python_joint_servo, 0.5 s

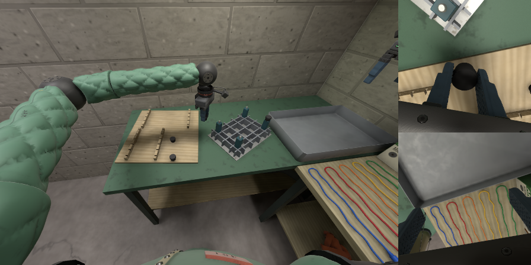R joints -3 109 9 96 109 -93 9, 624 -715 350, 0 0 -100, 0 -100 0, 110. L joints 88 26 -86 109 89 -93 -35, 679 -50 152, 0 0 -100, -88 47 0, 29. Torso joints 598. Base. Head -2 43. Camera 143 -8 561, 72 -2 -69, -3 -100 0
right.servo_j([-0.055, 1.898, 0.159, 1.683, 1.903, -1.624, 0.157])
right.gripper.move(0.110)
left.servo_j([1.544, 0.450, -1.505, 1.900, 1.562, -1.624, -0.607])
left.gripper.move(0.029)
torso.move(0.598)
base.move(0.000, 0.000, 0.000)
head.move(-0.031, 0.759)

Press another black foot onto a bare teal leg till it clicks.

right.servo_j([-0.050, 1.902, 0.153, 1.685, 1.907, -1.621, 0.158])
left.servo_j([1.556, 0.225, -1.509, 1.622, 1.557, -1.621, -0.635])
left.gripper.move(0.020)
